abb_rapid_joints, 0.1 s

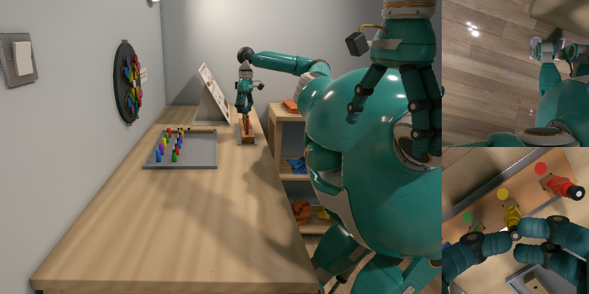R joints -51 60 86 116 -76 100 125, 161 -576 110, 1 9 -100, 70 71 7, 2, tips 0 -11 130, 12 10 132, -12 5 129. L joints 170 105 -82 130 -34 116 -17, 242 285 309, 0 0 -100, 0 -100 0, 126, tips 0 75 145, 12 -74 147, -12 -74 147. Torso joints 360. Base. Camera 580 645 441, -23 -91 -35, -97 25 0
T_ROB_R: MoveAbsJ [-51.1,59.9,86.0,115.9,-75.8,100.4,124.7], vmax, fine, tool0;
T_ROB_R: g_MoveTo 1.8;
T_ROB_R: Set_thumb [0.0,-11.3,129.8];
T_ROB_R: Set_index [11.5,9.8,131.5];
T_ROB_R: Set_middle [-11.5,5.4,129.2];
T_ROB_L: MoveAbsJ [169.9,105.4,-81.9,130.5,-34.5,115.7,-17.1], vmax, fine, tool0;
T_ROB_L: g_MoveTo 126.1;
T_ROB_L: Set_thumb [0.0,75.1,145.4];
T_ROB_L: Set_index [11.5,-74.0,146.6];
T_ROB_L: Set_middle [-11.5,-74.0,146.6];
Set_torso [360.1];
Set_base [0.0,0.0,0.0];

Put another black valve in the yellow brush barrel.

T_ROB_R: g_MoveTo 4.0;
T_ROB_R: Set_thumb [0.0,-12.8,129.8];
T_ROB_R: Set_index [11.5,11.4,131.5];
T_ROB_R: Set_middle [-11.5,6.9,129.2];
Set_base [-0.1,-0.1,0.0];
